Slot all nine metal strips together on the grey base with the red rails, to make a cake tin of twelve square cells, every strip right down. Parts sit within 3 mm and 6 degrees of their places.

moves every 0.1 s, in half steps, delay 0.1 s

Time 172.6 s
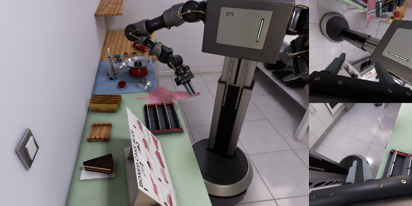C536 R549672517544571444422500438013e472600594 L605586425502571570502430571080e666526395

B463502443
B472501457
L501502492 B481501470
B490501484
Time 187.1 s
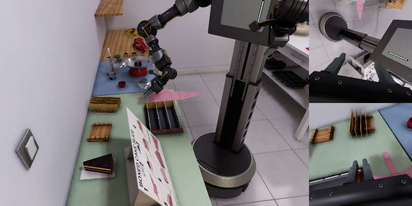C536 R468688532427569497495499600014e482600589 L597571440514571569514429569080e654511400

R385498519499506502500
R386498517500506500500
R385500519500506500500
R386500521498508499500
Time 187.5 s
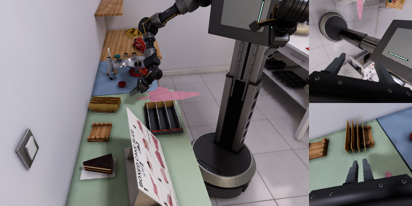C536 R449687535427568500499499600014e483599594 L598571440514571569514429569080e654511400

R387498519498508499500
R388498517500508500500
R390500516500508500500
R392504517500506500500
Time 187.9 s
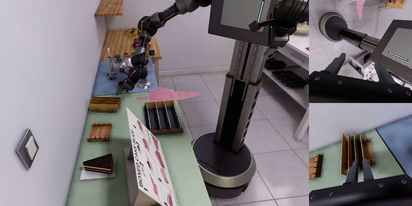C536 R423688539427568504505500600014e482598591 L598571440514571569514430570080e654511400

R407508516500506500500
R437518511
R464518504
R487512502
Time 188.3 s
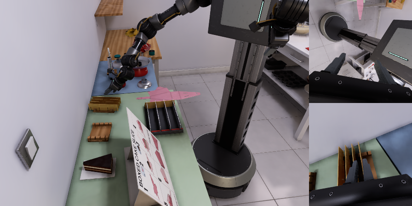C536 R408689542427568506509500600014e481600585 L597571440514571569514429570080e654511400

hold
hold
hold
R502514501
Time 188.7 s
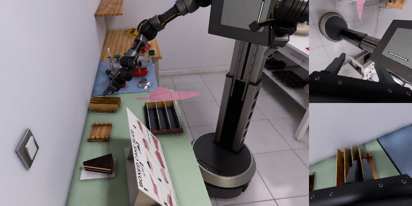C536 R406691542427568506508500600014e482601583 L598571440514571569514429569080e654511400

R502528501
R503540499
R500540500
R501534498
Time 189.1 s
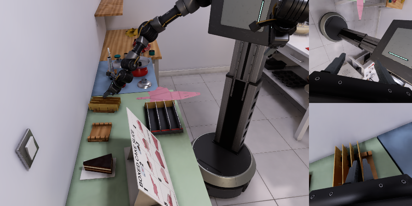C536 R406697542427568506508500600014e484605579 L598571440514571569514429570080e654511400

R500522500
hold
hold
hold
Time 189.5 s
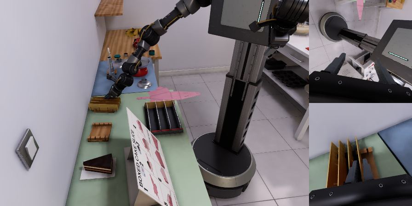C536 R406700542427568506508500600014e485607576 L598571440514571569514429569080e654511400

R500500500500500500486
hold
hold
hold
R502498501
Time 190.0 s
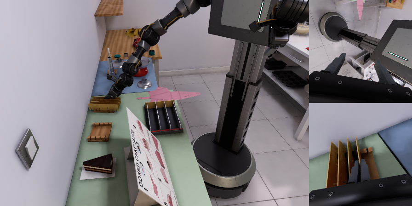C536 R406701542427568506508500600002e485607576 L598571440514571569514429569080e654511400

R502490501
R500478500
R498460499
R500446500
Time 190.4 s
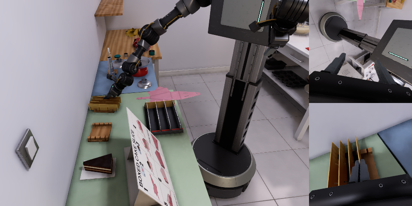C536 R406699542427568506508499600002e484606578 L598571440514571569514429569080e654511400

R499440502
R507442498
R536448489500498500500
R569460478500496500500
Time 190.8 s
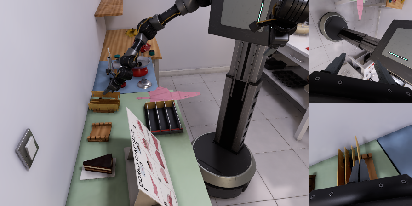C536 R407688542427568506508500600002e481599586 L598571440514571569514429569080e654511400

R598476469500494500500
R610490465500494500500
R617498463500492500500
R620502462500492500500
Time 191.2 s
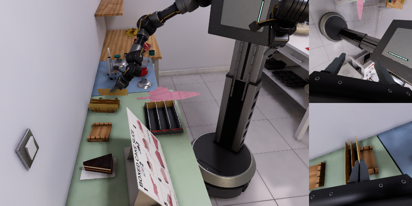C536 R423682537427568504505500600002e481597593 L598571440514571569514429569080e654511400

R617502463500492500500
R617504463500494500500
R617502463500494500500
R615502463500494500500
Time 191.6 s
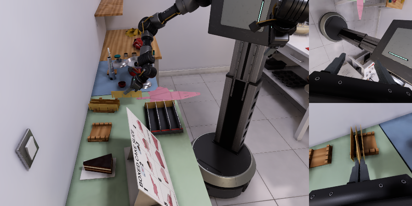C536 R446682530427568500500500600002e483600593 L598571440514571569514429569080e654511400

R615500463500492500500
R615500463500492500500
R617500463500492500500
R615502463500494500500
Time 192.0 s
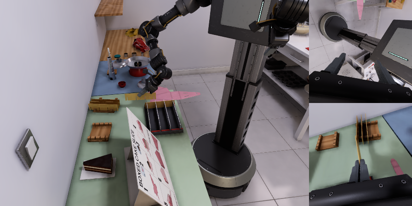C536 R469682522427568496495500600002e484604586 L598571440514571569514429569080e654511400

R613504464500494500500
R605510467502494501500
R581518476500494500500
R553524483
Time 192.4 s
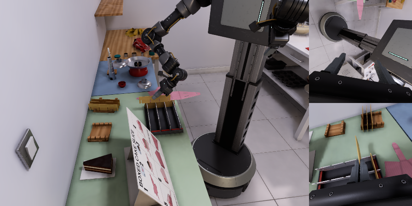C536 R490683515427568493490500600002e489612575 L598571440514571569514429569080e654511400

R524518492
hold
hold
R499500502
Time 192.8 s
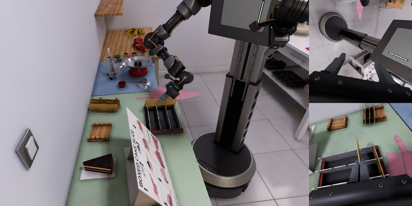C536 R497686513427568492489500599002e492615570 L598571440514571569514429569080e654511400

hold
R499506502
R499516502
R499528502
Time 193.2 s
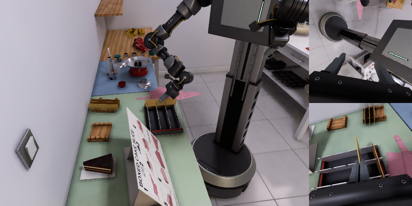C536 R497687513427568492489500599002e491615570 L598571440514571569514429569080e654511400

R500534500
R500536500
R502532501
R502532501
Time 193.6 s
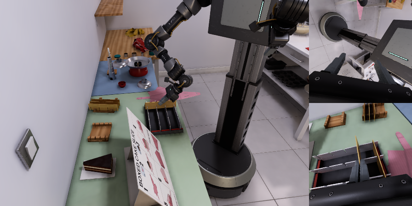C536 R497693513427568492489500599002e492616567 L598571440514571569514429569080e654511400

R500530500
R500530500
R500526500501500498500
R502520501
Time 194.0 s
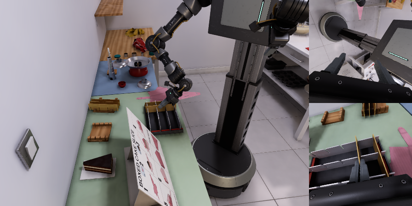C536 R497700513427568492489500599002e494617563 L598571440514571569514429569080e654511400

hold
hold
R500502500500500500512
hold
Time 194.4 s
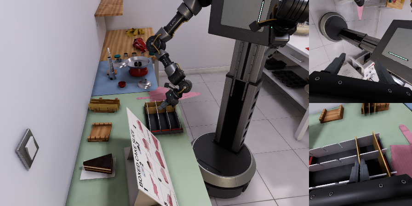C536 R497701513427568492489500599002e494617563 L598571440514571569514429569080e654511400

hold
hold
R500498500
R500488500
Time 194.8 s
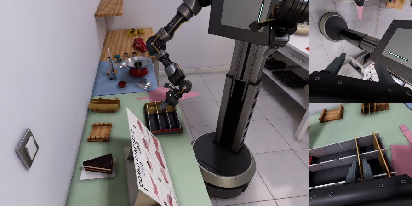C536 R497702513427568492489500599014e495618563 L598571440514571569514429569080e654511400

R502474501
R502458501
R495446502
R465444509502502501500
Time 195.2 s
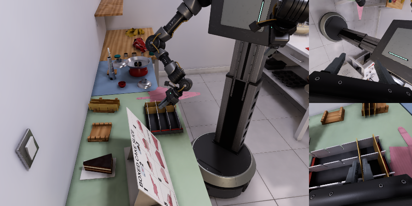C536 R497697513427568492489500599014e494617565 L598571440514571569514429569080e654511400

R434450517500504500500
R405468523500506500500
R391486525500506500500
R382498528499508502500
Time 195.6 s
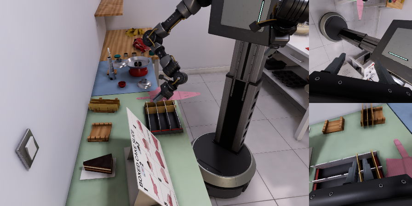C536 R487688516427568494491500600014e489612575 L598571440514571569514429569080e654511400

R382500528499508502500
R382498528500508500500
R382498528500506500500
R384498529500506500500
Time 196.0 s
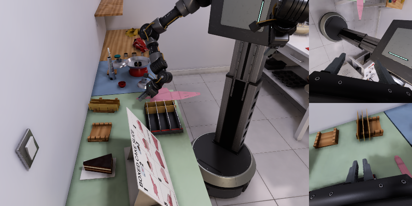C536 R464688521427568498496500600014e484605582 L598571440514571569514429569080e654511400

R384498529500506500500
R384498529500508500500e492484512
R384500529500508500500
R384500529500508500500
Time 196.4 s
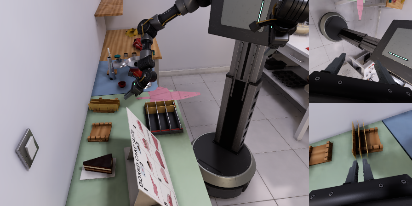C536 R438688528427568502502499600014e481600585 L598571440514571569514429570080e654511400

R384498527500506500500
R387500526499506502500
R393504526499506502500
R419514518500506500500
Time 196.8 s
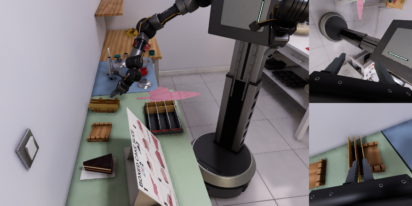C536 R418688533427568505506499600014e480598583 L598571440514571569514430570080e654511400

R449520512
R477516505
hold
hold
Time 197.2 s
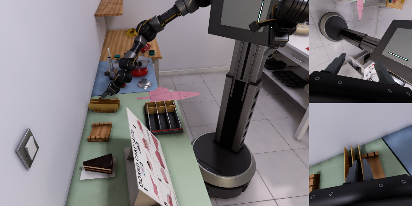C536 R405691536427568507509499600014e481600576 L597571440514571569514429569080e654511400

hold
hold
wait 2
R503502499
hold
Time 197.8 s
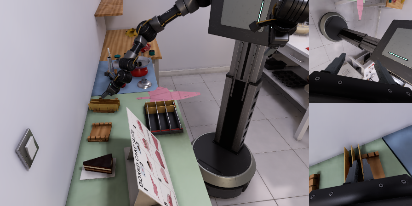C536 R405691536427568507509499600014e481601576 L598571440514571569514429569080e654511400

hold
hold
R500514500
R498528499
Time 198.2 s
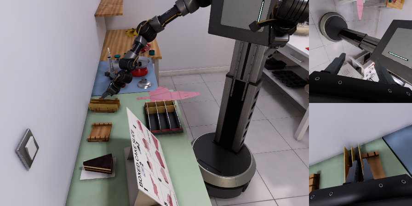C536 R406691536427568507509499600014e481601576 L598571440514571569514429569080e654511400

R500538500
R500540500
R501534503
R502522501
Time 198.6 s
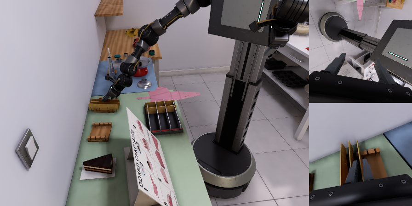C536 R406699535427568507508499600014e483605571 L598571440514571569514429569080e654511400

R500510500
hold
hold
hold
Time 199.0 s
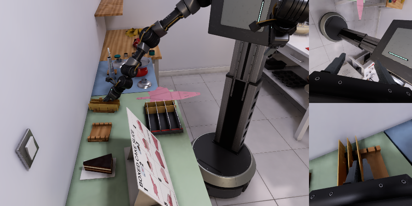C536 R406701536427568507509499600014e485607568 L598571440514571569514429569080e654511400

R500498500500500500486
hold
hold
hold
R500494500
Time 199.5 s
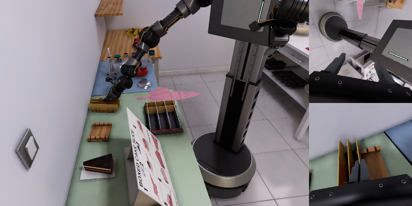C536 R406700536427568507509499600002e485607569 L598571440514571569514429569080e654511400

R500486500
R500470500
R500454500
R502442501
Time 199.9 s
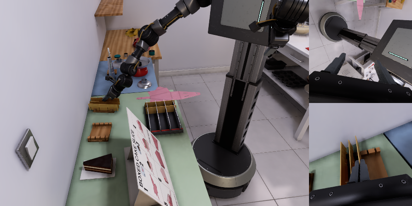C536 R406697535427568507509499600002e484605571 L598571440514571569514429569080e654511400

R499440502
R517444495
R547454481500498500500
R579468469500494500500
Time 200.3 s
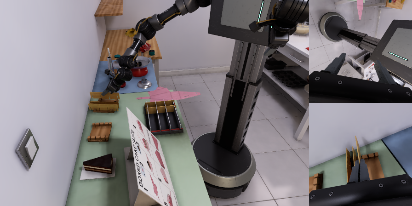C536 R409685534427568506508499600002e479597581 L597571440514571569514429569080e654511400

R596484462500494500500
R605494461500494500500
R608500460500494500500
R606502459500494500500
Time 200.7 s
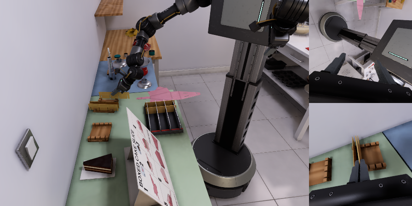C536 R426682528427568503504499600002e480597585 L598571440514571569514429569080e654511400

R608504458500494500500
R608502458500492500500
R608500458500492500500
R608500460500494500500
